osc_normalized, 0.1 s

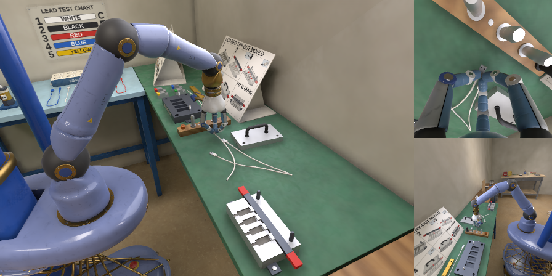R 488 249 34, 2 0 -100, 95 32 2, 3, tips 0 -13 143, 5 4 141, -8 4 142. Base. Camera 387 -556 532, 7 83 -55, 99 -11 -4

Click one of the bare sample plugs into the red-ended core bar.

[0.000, 0.000, 0.012, 0.000, 0.000, 0.000, 1.00, 0.000, 0.000, 0.000, 0.000, 0.000, 0.000, 0.000, 0.000, 0.000, 0.000, 0.000, 0.000]
